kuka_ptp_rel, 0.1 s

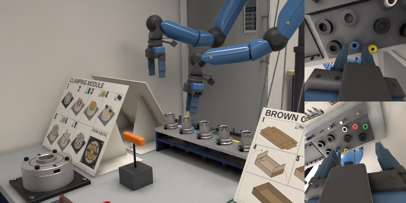R joints 3 28 83 0 -111 -3, 591 -246 240, 0 0 -100, 0 -100 0, 94. L joints -42 25 59 -6 -75 34, 492 -120 82, 18 -3 -98, -15 -99 0, 35. Torso joints 784. Base. Camera 1239 1097 427, -41 -89 -21, -90 43 -5

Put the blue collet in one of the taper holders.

L: PTP_REL {A1 -0.01, A2 0.58, A3 -2.57, A4 -0.07, A5 1.98, A6 0.23}
